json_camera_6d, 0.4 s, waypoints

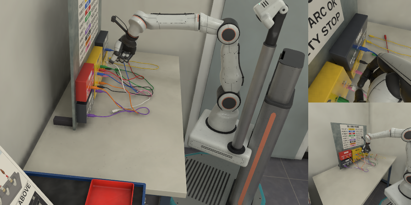R -229 -199 1670, -54 84 12, -5 -17 99, 0, tips 24 52 155, 26 79 157, 9 64 88, -14 62 79, -31 60 72. Base. Camera 918, 11 -83 -55
{"arm": {"position": [-0.229, -0.199, 1.670], "rotation": [-0.843, -0.522, -0.127, -0.046, -0.165, 0.985], "gripper": 0.000, "thumb": [0.024, 0.052, 0.155], "index": [0.026, 0.079, 0.157], "middle": [0.009, 0.064, 0.088], "ring": [-0.014, 0.062, 0.079], "little": [-0.031, 0.060, 0.072]}, "base": [0.000, 0.000, 0.000]}

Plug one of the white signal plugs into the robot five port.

{"arm": {"position": [-0.246, -0.196, 1.673], "rotation": [-0.850, -0.510, -0.133, -0.058, -0.162, 0.985], "gripper": 0.000, "thumb": [0.025, 0.058, 0.153], "index": [0.028, 0.072, 0.153], "middle": [0.009, 0.064, 0.088], "ring": [-0.015, 0.061, 0.079], "little": [-0.031, 0.060, 0.072]}, "base": [0.000, 0.000, 0.000]}
